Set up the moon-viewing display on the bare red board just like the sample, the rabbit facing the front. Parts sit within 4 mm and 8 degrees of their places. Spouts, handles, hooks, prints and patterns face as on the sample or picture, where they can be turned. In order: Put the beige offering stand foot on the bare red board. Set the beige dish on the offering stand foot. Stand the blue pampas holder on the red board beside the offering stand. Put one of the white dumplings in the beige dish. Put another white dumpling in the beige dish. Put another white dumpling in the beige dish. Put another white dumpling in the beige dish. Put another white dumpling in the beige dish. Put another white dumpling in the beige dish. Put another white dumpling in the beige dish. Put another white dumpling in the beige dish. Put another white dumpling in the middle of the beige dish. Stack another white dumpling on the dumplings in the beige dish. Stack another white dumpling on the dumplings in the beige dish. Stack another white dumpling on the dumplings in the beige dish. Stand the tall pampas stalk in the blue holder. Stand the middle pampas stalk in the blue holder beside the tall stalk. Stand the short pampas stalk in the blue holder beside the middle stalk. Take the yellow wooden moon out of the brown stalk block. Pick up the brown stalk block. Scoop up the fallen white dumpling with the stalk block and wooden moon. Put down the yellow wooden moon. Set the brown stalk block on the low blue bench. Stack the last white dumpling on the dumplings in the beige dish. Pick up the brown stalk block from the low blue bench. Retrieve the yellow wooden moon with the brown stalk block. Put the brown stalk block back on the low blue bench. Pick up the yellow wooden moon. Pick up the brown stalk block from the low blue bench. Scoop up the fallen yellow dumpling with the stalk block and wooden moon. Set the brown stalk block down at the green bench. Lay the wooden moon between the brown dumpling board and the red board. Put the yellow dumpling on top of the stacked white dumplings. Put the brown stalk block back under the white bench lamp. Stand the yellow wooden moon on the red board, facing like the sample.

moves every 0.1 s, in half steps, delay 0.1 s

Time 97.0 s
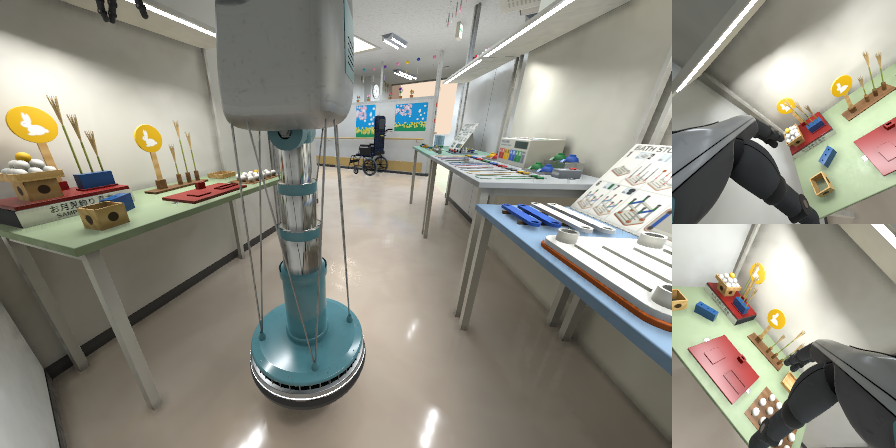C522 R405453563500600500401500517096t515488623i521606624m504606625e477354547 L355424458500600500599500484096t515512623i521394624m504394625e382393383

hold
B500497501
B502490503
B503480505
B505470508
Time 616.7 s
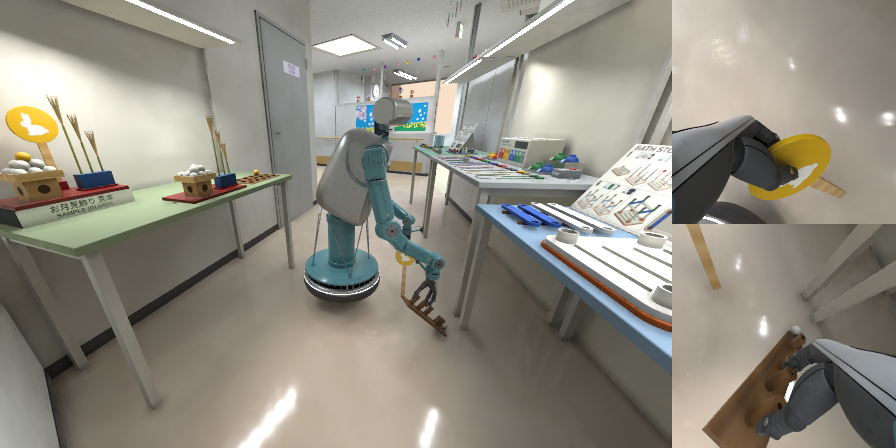C522 R605699493440577481574563522078t515504625i521597627m504595626e559604491 L615696606486575436500435424003t516462624i521443625m504443625e573602653

R522498504
R522498504
R522500504
R522500504
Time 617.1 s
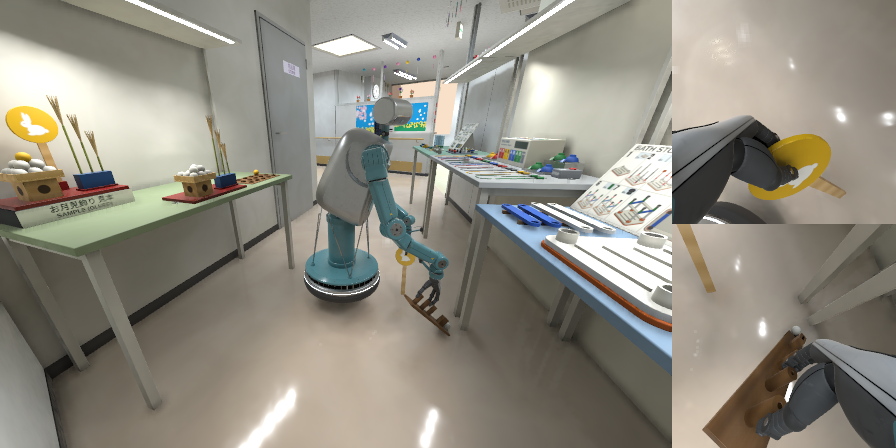C522 R609699494440577481574563522078t515504625i521597627m504595626e564603493 L615696606486575436500435424003t516462624i521443625m504443625e573602653

R522498502
R522498502
R520498504
R516498503
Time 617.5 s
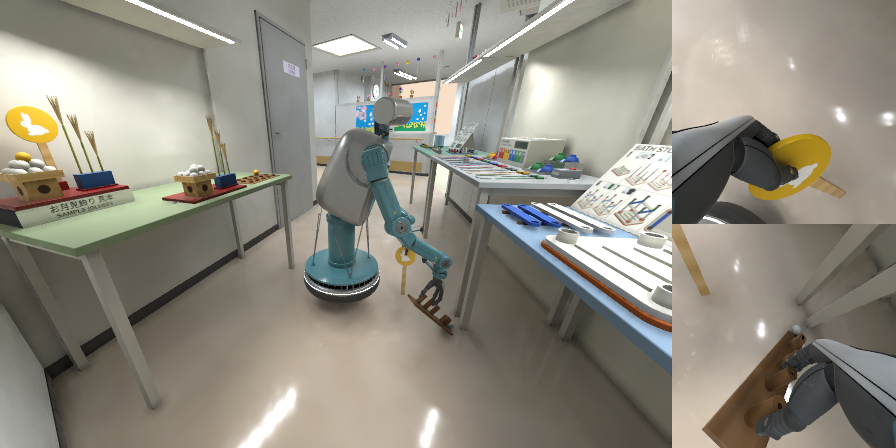C522 R614699495440577481574563522078t515504625i521597627m504595626e570602494 L615696606486575436500435424003t516462624i521443625m504443625e573602653

R512498502500500498500
R510500502
R506500501
hold
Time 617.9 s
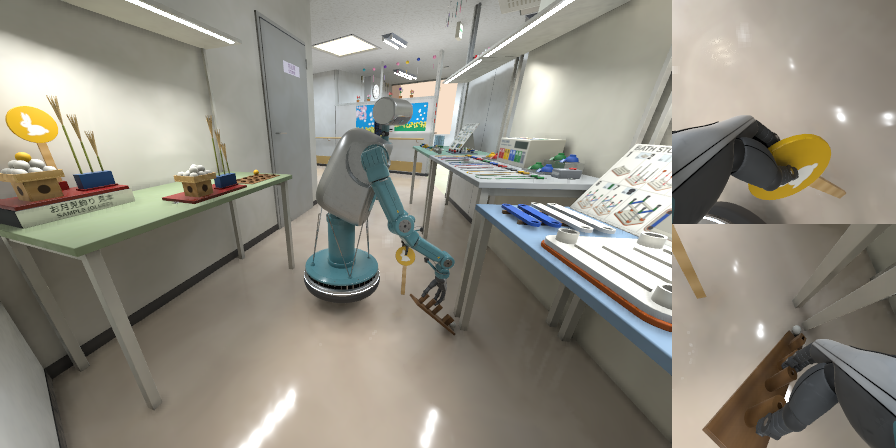C522 R616699495440578481574563522078t515504625i521597627m504595626e573600495 L615696606486575436500435424003t516462624i521443625m504443625e573602653

hold
hold
hold
hold
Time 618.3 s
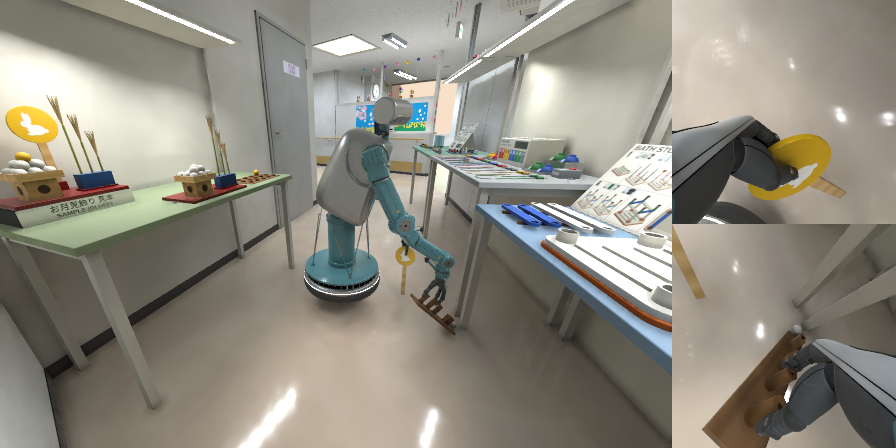C522 R617699495440578481574563522078t515504625i521597627m504595626e573600496 L615696606486575436500435424003t516462624i521443625m504443625e573602653

R501498506500504500500
R502498513500508500500
R500498518500510500500
R500500520500510498500
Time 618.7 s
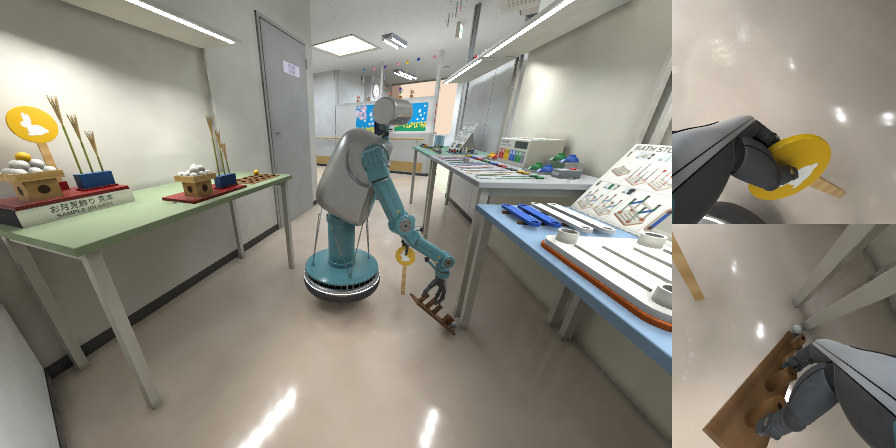C522 R617699497439577483575563520078t515504625i521597627m504595626e573600496 L615696606486575436500435424003t516462624i521443625m504443625e573602653

R500500520500512498500
R502498519500512500500
R503498517500508500500
R506498511500506500500
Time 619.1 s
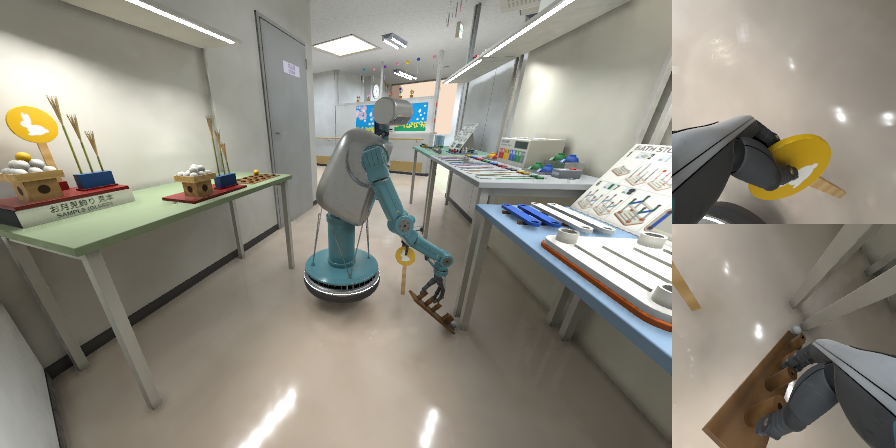C522 R617699501438577488576563514078t515504625i521597627m504595626e573601498 L615696606486575436500435424003t516462624i521443625m504443625e573602653

R507500505
R508500502
R508498500500500498500
R508498500
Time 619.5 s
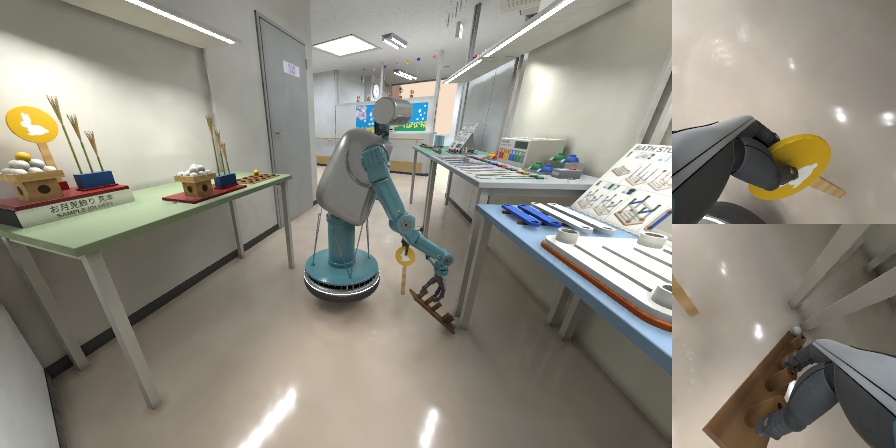C522 R618699503437577490576564512078t515504625i521597627m504595626e575600499 L615696606486575436500435424003t516462624i521443625m504443625e573602653

R506498501
R506500501
R508500502
R508498500
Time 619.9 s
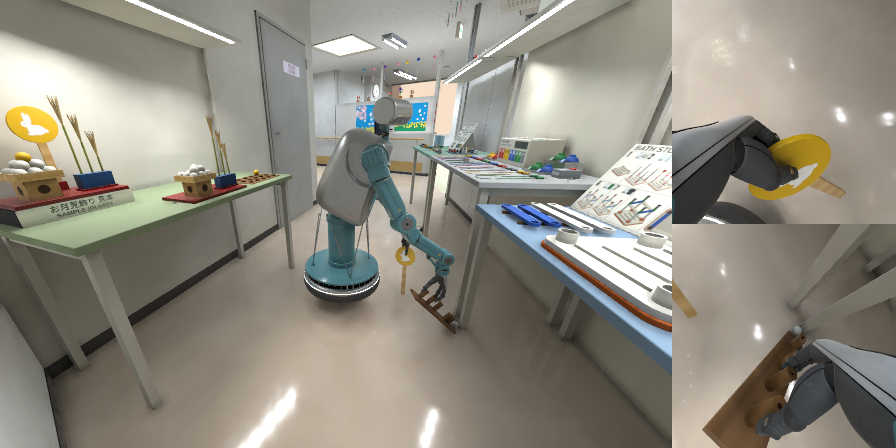C522 R619699503438577490577563512078t515504625i521597627m504595626e576599500 L615696606486575436500435424003t516462624i521443625m504443625e573602653

R508498500
hold
R506498501
R508498500
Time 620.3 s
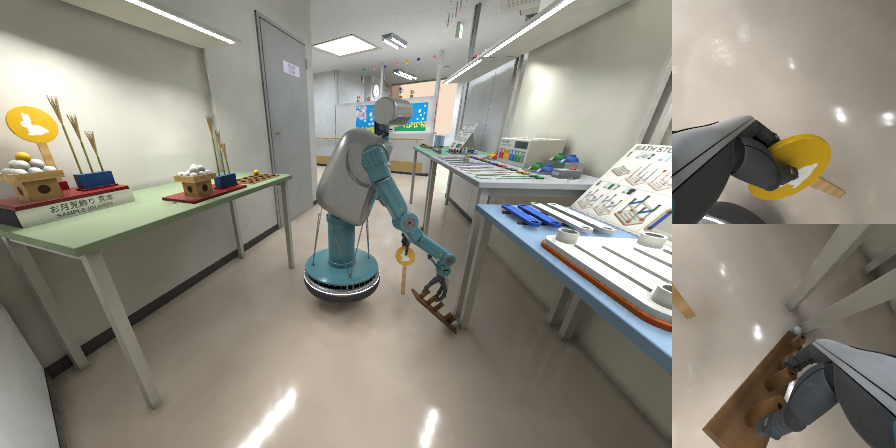C522 R620699503438577490577563512078t515504625i521597627m504595626e579598500 L615696606486575436500435424003t516462624i521443625m504443625e573602653

hold
R504500501
hold
hold
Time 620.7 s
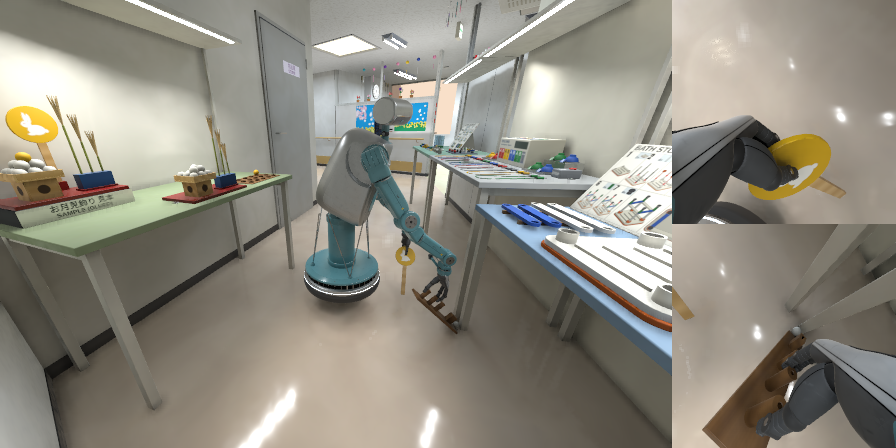C522 R621699503438577490577563512078t515504625i521597627m504595626e580597501 L615696606486575436500435424003t516462624i521443625m504443625e573602653

hold
hold
hold
hold
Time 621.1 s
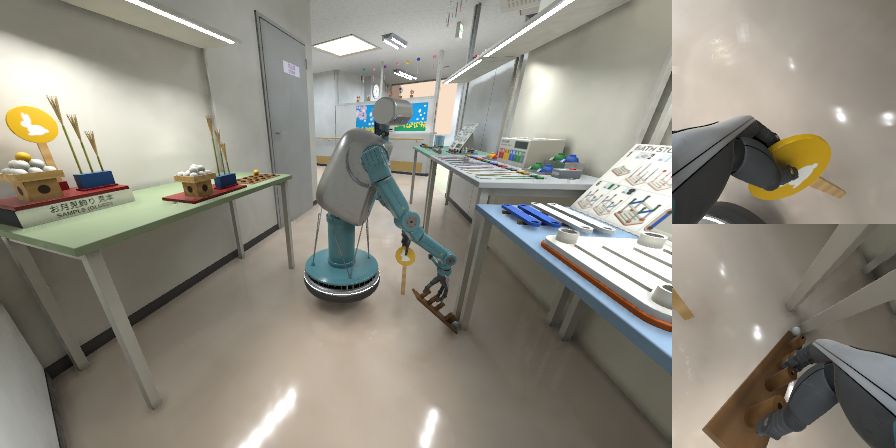C522 R621699503438577490577563512078t515504625i521597627m504595626e581597501 L615696606486575436500435424003t516462624i521443625m504443625e573602653

R490496500 L493506503500496498500
R478492498 L485512505499492494500
R466490497 L480516506499490494500
R462488496 L483514505499490494500
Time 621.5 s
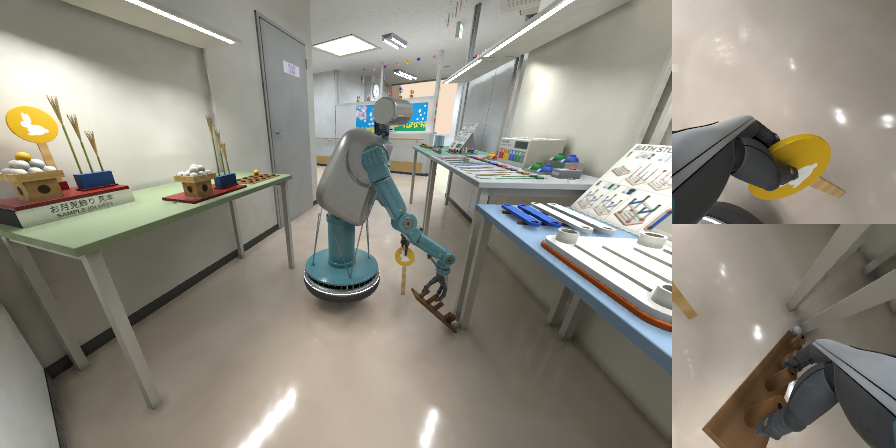C522 R619698503438578490577563512078t515504625i521597627m504595626e575600499 L614697606490576435501435424003t516462624i521443625m504443625e571602654

R457486500500494500500 L489510502
R458486504500486500500
R464486507500474502500 L500500500
R469488510499468504500
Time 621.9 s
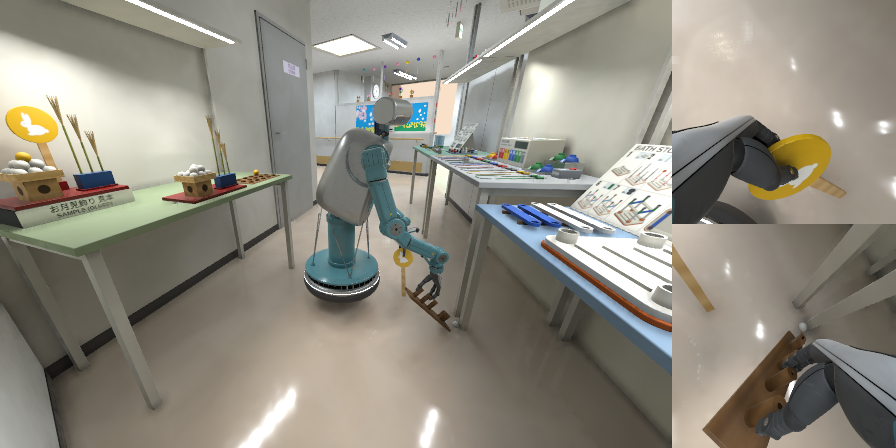C522 R611695503438578487576563515078t515504625i521597627m504595626e562604496 L611699607495576435503435424003t516462624i521443625m504443625e568602654

R477490514499464504500
R479492514498464502500
R481492513498462502500
R481492513499462504500
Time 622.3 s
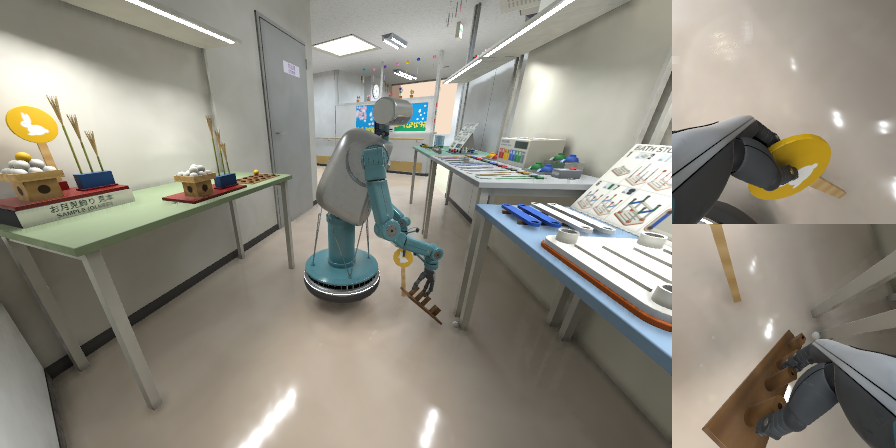C522 R605693504442576470568565533078t515504625i521597627m504596626e557605494 L611699607494576435503435424003t516462624i521443625m504443625e568602654

R483490515499462504500
R481492514499464504500
R483492513500464502500
R481492513500464502500
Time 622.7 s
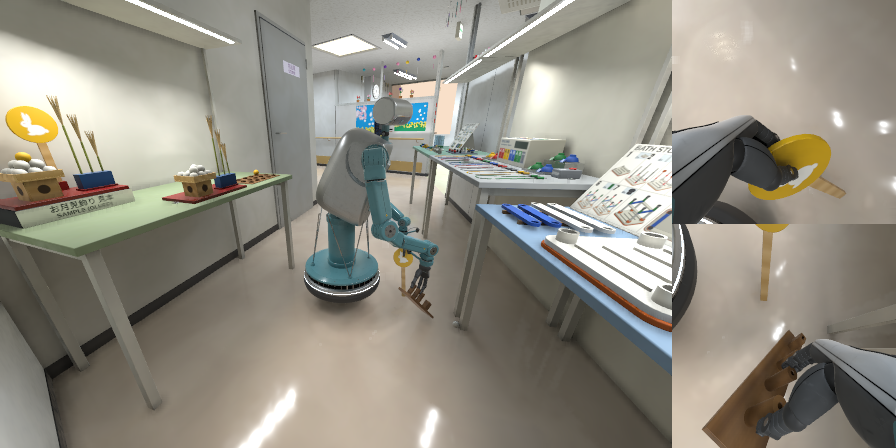C522 R601692507451574454555567550078t515504625i521597627m504596626e555606494 L611699607494576435503435424003t516462624i521443625m504443625e568602654

R481490513499462504500
R481492514499462504500
R481492513499464504500
R479492512499464504500 Lt503480492i499514494
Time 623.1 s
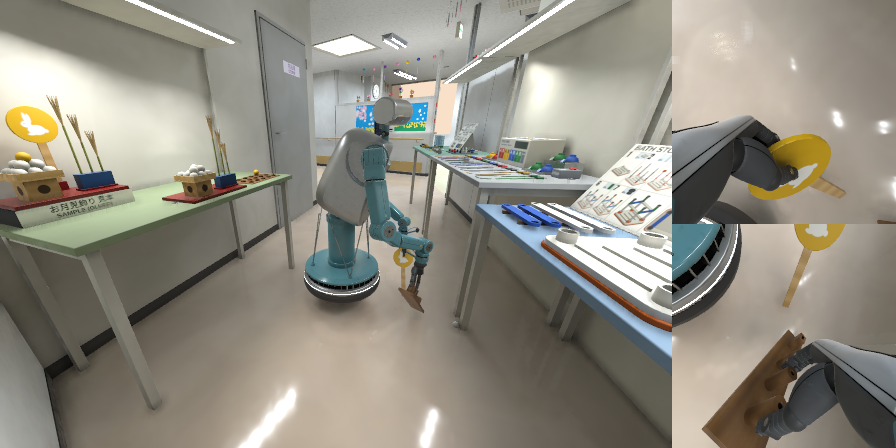C522 R598690509463573442538569562078t515504625i521597627m504596626e552606492 L611699607494576435503435424003t516462624i521443625m504443625e568602654

R479492512500462502500
R481492513500464502500
R482492511499466504500
R484492509499468504500
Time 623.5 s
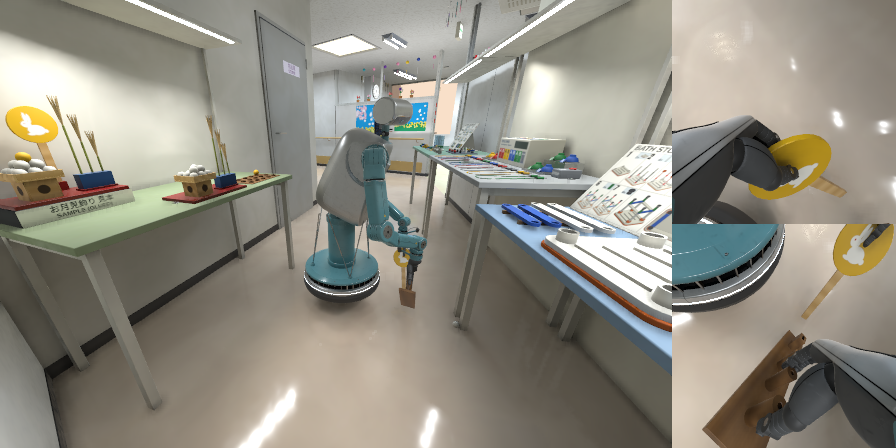C522 R594689511479571433518570569078t515504625i521597627m504596626e550606490 L611699607494576435503435424003t516462624i522444625m504443625e568602654

R486494507502476502500
R491496506502486500500
R495496503500494500500
hold
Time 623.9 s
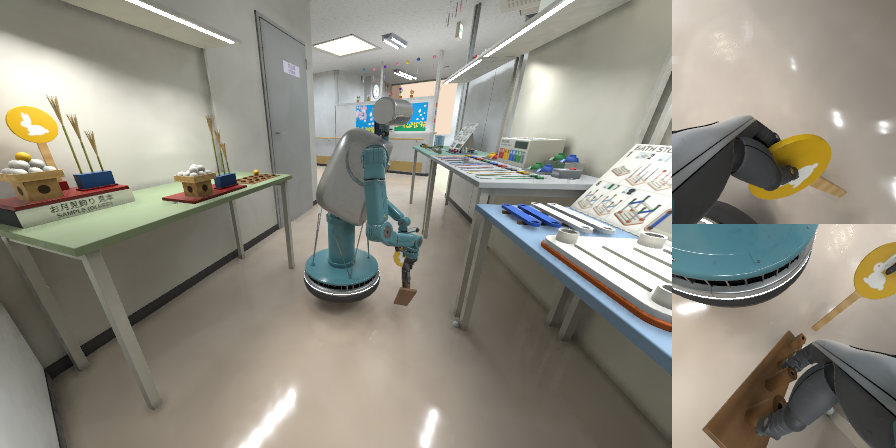C522 R592688512490571430504570571078t515504625i521597627m504596626e548605489 L611699607494576435503435424003t516462624i522444625m504443625e568602654

hold
hold
B503498500
B510494500
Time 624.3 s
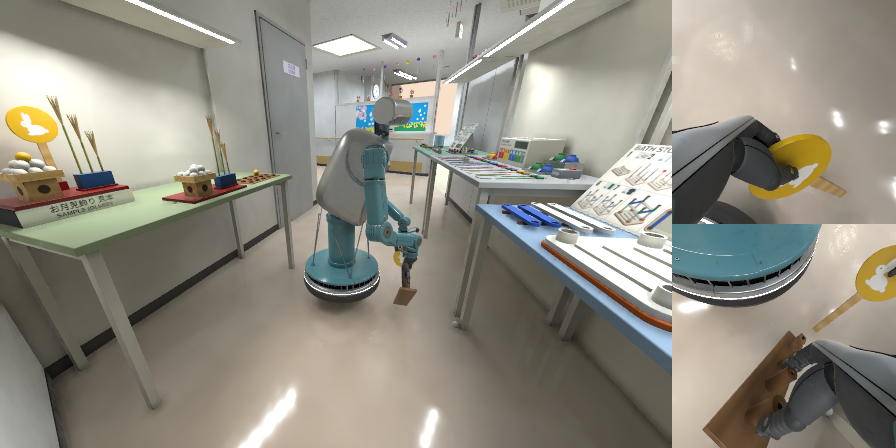C522 R591687512491571430504571571078t515504625i521597627m504596626e548605489 L611699607494576435503435424003t516462624i522444625m504443625e568602654

B521489500
B532483501
B541477501
B548473501
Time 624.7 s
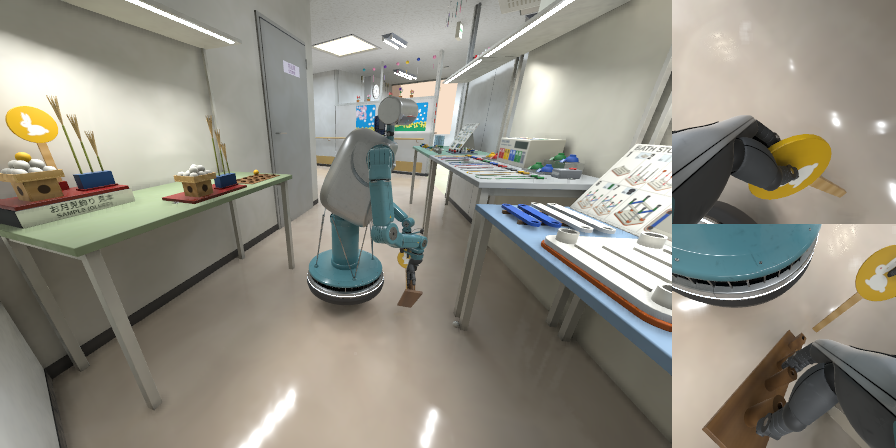C522 R599687507491571430504571571078t515504625i521597627m504596626e556605483 L619699601495576435503435424003t516462624i522444625m504443625e575602648

B553471500
B555470500
R500500500 B555470501
R500500500500498500500 B553471501
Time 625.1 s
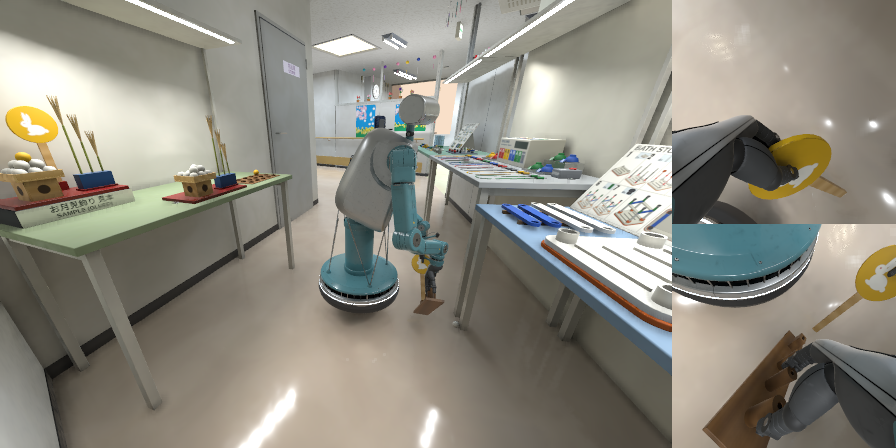C522 R619687490491571430504571571078t515504625i521597627m504596626e576605467 L639699585495576435503435424003t516462624i522444625m504443625e595602632

B548474501
B542477501
B534481500
B524487500
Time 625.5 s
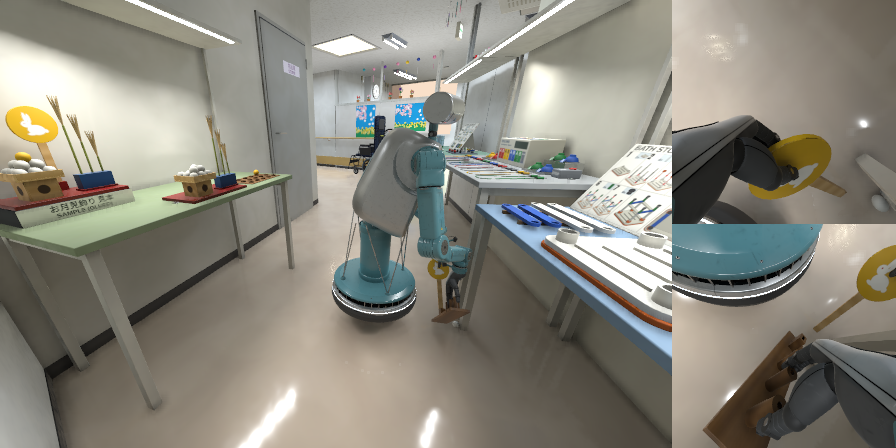C522 R639688475491571430503571571078t515504625i521597627m504596626e596605452 L658699570495576435503435424003t516462624i522444625m504443625e614602616

B513493500
hold
hold
hold
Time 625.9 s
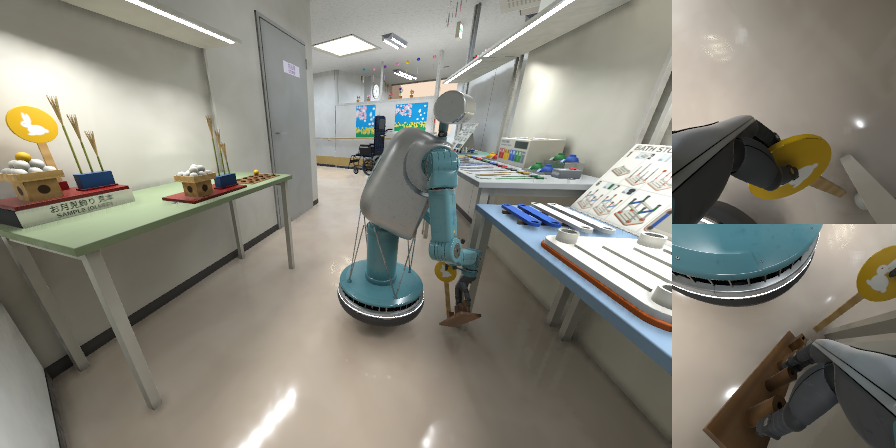C522 R645688470491571430503571571078t515504625i521597627m504596626e602605447 L664699565495576435503435424003t516462624i522444625m504443625e621602611

hold
hold
R502500500 L502500498
R504502501 L503504496
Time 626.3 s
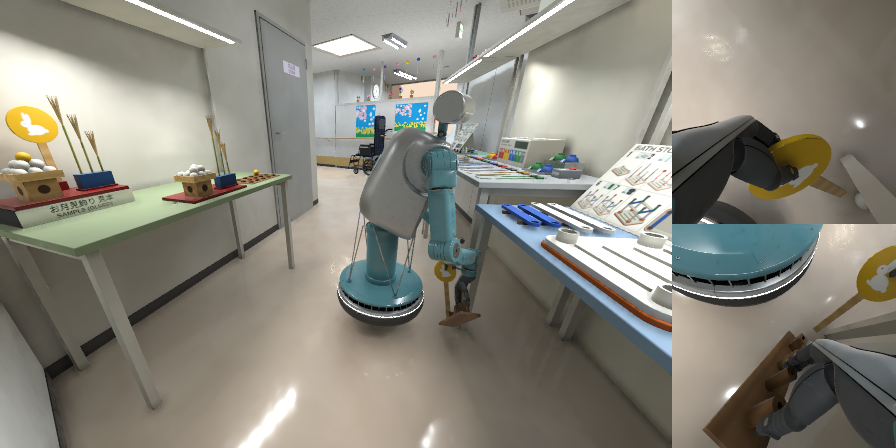C522 R645687470491571430503571571078t515504625i521597627m504596626e602605447 L664699565495576435503435424003t516462624i522444625m504443625e620602612

R507506504 L505508495
R509508504i499495501m502490499 L509510494
R513512505 L512514490498502502500
R515514505 L513516488
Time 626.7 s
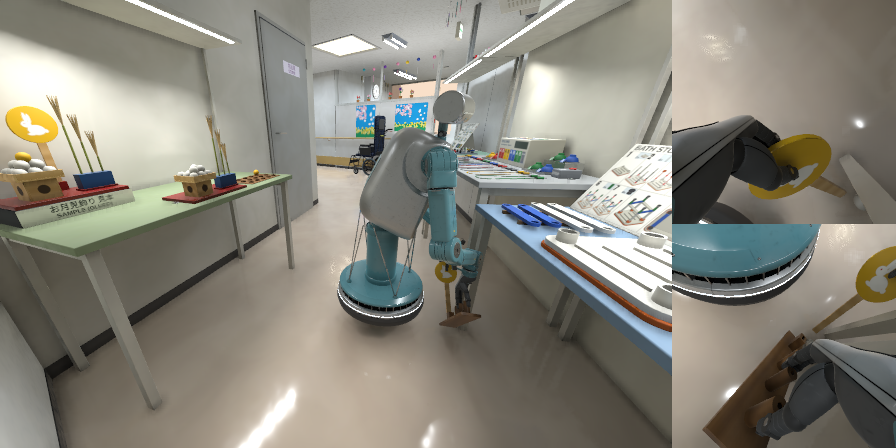C522 R646689471491570430503571571078t515504625i521597627m504596626e603606448 L665701564495576435503435424003t516462624i522444625m504443625e622603610

R515514505 L513518488498500500500
R513514505502498500500 L514516491498500500500
R515514505 L512516490
R513514505 L514516491
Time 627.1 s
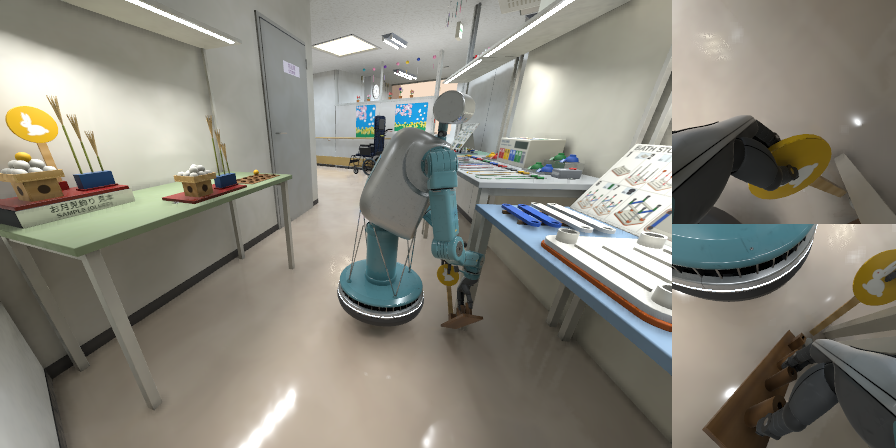C522 R649692472492571430502571571078t515504625i521597627m504596626e607606451 L668705562494574433503434425003t516462624i522444625m504443625e625604605

R513512505 L512516490498500500500
R511510504 L510514492
R507508504 L507510493
R505504503 L505506495500500502500
